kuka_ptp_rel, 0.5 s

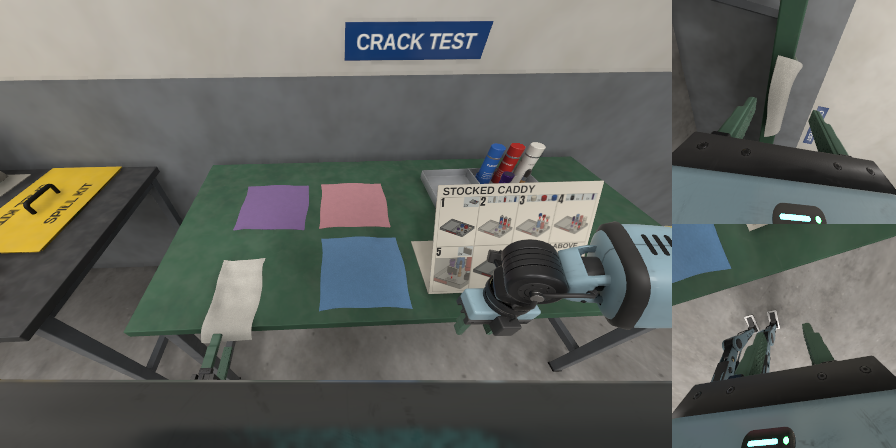R joints 104 63 -124 131 -108 67 70, 304 -283 123, 1 0 -100, 1 -100 0, 50. L joints 16 49 -85 99 -81 -81 39, 308 275 1, 100 3 -1, 1 -1 100, 74. Torso joints 515. Base. Head 0 46. Camera 95 0 642, 70 0 -72, 0 -100 0

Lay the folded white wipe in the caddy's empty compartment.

L: PTP_REL {A1 1.26, A2 -0.55, A3 0.92, A4 -1.11, A5 0.99, A6 1.79, A7 0.20}
